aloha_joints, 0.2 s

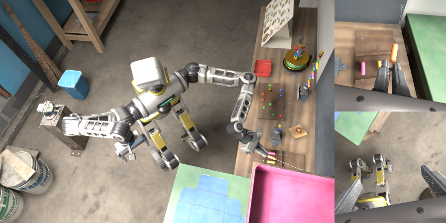R joints -3 131 40 107 -39 103 -141, 298 -272 353, 0 0 -100, 0 -100 0, 110. L joints 86 42 -86 100 -142 86 84, 598 237 138, 70 32 -64, 41 -91 0, 8. Torso joints 263. Base. Camera 863 -241 1388, -52 16 -84, 55 82 -19
[1.506, 0.728, -1.501, 1.751, -2.487, 1.498, 1.463, 0.07, -0.054, 2.290, 0.689, 1.861, -0.681, 1.802, -2.455, 1.00, 0.263, 0.000, 0.000, 0.000]

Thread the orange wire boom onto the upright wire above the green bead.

[1.580, 0.903, -1.465, 1.916, -2.391, 1.407, 1.304, 0.06, -0.054, 2.287, 0.688, 1.867, -0.684, 1.799, -2.453, 1.00, 0.264, 0.000, 0.000, 0.000]
